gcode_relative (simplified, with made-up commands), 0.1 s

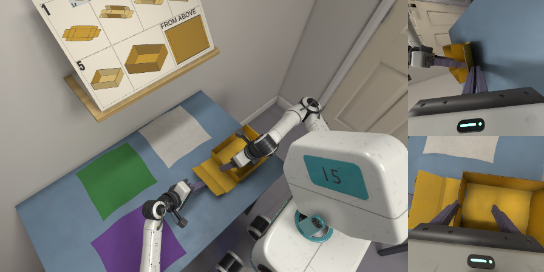R 412 -113 24, 39 7 -92, -7 -99 -11, 98. L 423 44 35, -8 -84 -53, 5 53 -85, 4. Base. Camera 183 332 969, 36 -41 -84, -73 -69 2

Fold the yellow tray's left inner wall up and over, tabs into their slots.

T1 G91 G1 X-0.8 Y-1.6 Z-0.3 A-0.2 B-0.3 C0.4 S92.4
T2 G91 G1 X0.0 Y0.0 Z0.0 A0.0 B0.0 C0.0 S7.1
